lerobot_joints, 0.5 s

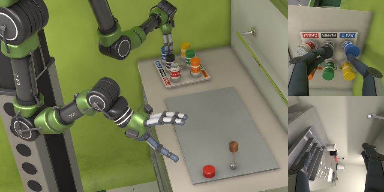R joints 9 -15 142 4 -88 -4, 531 -257 405, 98 -6 -20, 20 -2 98, 126, tips 0 -75 146, 12 74 147, -12 74 147. L joints 69 8 91 -29 -70 -131, 214 703 132, 0 0 -100, -42 91 0, 56, tips 0 37 145, 12 -36 147, -12 -36 146. Torso joints 753. Base. Camera 836 -1209 1246, -31 76 -57, 95 31 -10
{"right_j1.pos": 9.2, "right_j2.pos": -15.1, "right_j3.pos": 141.6, "right_j4.pos": 4.1, "right_j5.pos": -87.8, "right_j6.pos": -3.8, "right_grip.pos": 100, "right_thumb_x.pos": 0.0, "right_thumb_y.pos": -74.9, "right_thumb_z.pos": 145.6, "right_index_x.pos": 11.5, "right_index_y.pos": 73.7, "right_index_z.pos": 146.7, "right_middle_x.pos": -11.5, "right_middle_y.pos": 73.7, "right_middle_z.pos": 146.7, "left_j1.pos": 69.5, "left_j2.pos": 7.6, "left_j3.pos": 90.7, "left_j4.pos": -29.1, "left_j5.pos": -69.6, "left_j6.pos": -130.7, "left_grip.pos": 44, "left_thumb_x.pos": 0.0, "left_thumb_y.pos": 36.8, "left_thumb_z.pos": 145.4, "left_index_x.pos": 11.5, "left_index_y.pos": -36.3, "left_index_z.pos": 146.6, "left_middle_x.pos": -11.5, "left_middle_y.pos": -35.9, "left_middle_z.pos": 146.1, "t1.pos": 752.5, "forward.pos": 0.0, "left.pos": 0.0, "turn_left.pos": 0.0}

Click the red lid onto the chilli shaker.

{"right_j1.pos": 9.1, "right_j2.pos": -15.2, "right_j3.pos": 141.6, "right_j4.pos": 4.0, "right_j5.pos": -87.8, "right_j6.pos": -3.7, "right_grip.pos": 100, "right_thumb_x.pos": 0.0, "right_thumb_y.pos": -74.8, "right_thumb_z.pos": 145.6, "right_index_x.pos": 11.5, "right_index_y.pos": 73.6, "right_index_z.pos": 146.8, "right_middle_x.pos": -11.5, "right_middle_y.pos": 73.6, "right_middle_z.pos": 146.8, "left_j1.pos": 53.5, "left_j2.pos": -6.7, "left_j3.pos": 105.2, "left_j4.pos": -30.9, "left_j5.pos": -71.7, "left_j6.pos": -127.4, "left_grip.pos": 44, "left_thumb_x.pos": 0.0, "left_thumb_y.pos": 36.7, "left_thumb_z.pos": 145.4, "left_index_x.pos": 11.5, "left_index_y.pos": -36.2, "left_index_z.pos": 146.7, "left_middle_x.pos": -11.5, "left_middle_y.pos": -36.3, "left_middle_z.pos": 146.2, "t1.pos": 752.6, "forward.pos": 0.1, "left.pos": 0.3, "turn_left.pos": 0.0}
